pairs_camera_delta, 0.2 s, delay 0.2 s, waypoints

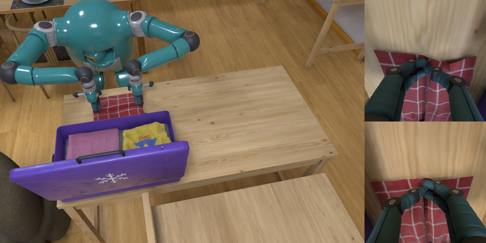R -428 -62 1413, -1 61 79, -21 -78 59, 0, tips 0 -7 145, 12 4 146, -12 4 146. L -221 -97 1443, -2 61 79, 21 77 -60, 0, tips 0 7 145, 12 -6 146, -12 -5 147. Base. Camera 1097, 1 -61 -79

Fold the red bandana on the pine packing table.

R: position x=-1 y=-1 z=-2 rotation rx=-0.3 ry=-0.1 rz=+0.2 grip=+1 thumb thumb_x=+0 thumb_y=+29 thumb_z=-19 index index_x=+0 index_y=-23 index_z=-13 middle middle_x=+0 middle_y=-23 middle_z=-13 | L: position x=+1 y=-2 z=-2 rotation rx=-0.6 ry=+0.0 rz=-0.1 thumb thumb_x=+0 thumb_y=-31 thumb_z=-20 index index_x=+0 index_y=+24 index_z=-14 middle middle_x=+0 middle_y=+25 middle_z=-14 | base forward=-1 left=+0 turn_left=+0.0
